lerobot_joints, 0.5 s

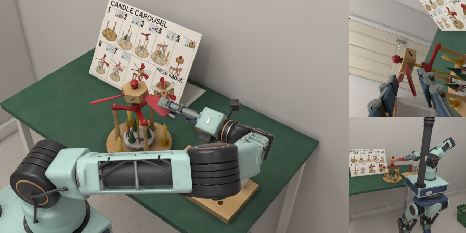R joints 68 70 55 98 23 75 -70, 457 29 229, -5 100 -8, 57 -4 -82, 39. Torso joints 369. Base. Camera -278 -606 1061, 57 48 -67, 64 -77 0
{"j1.pos": 68.1, "j2.pos": 70.4, "j3.pos": 55.1, "j4.pos": 98.4, "j5.pos": 23.4, "j6.pos": 74.9, "j7.pos": -70.1, "grip.pos": 28, "t1.pos": 369.3, "forward.pos": 0.0, "left.pos": 0.0, "turn_left.pos": 0.0}

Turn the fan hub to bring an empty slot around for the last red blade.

{"j1.pos": 69.6, "j2.pos": 65.7, "j3.pos": 55.9, "j4.pos": 93.6, "j5.pos": 19.2, "j6.pos": 80.4, "j7.pos": -67.6, "grip.pos": 29, "t1.pos": 369.6, "forward.pos": -0.1, "left.pos": 0.0, "turn_left.pos": 0.0}
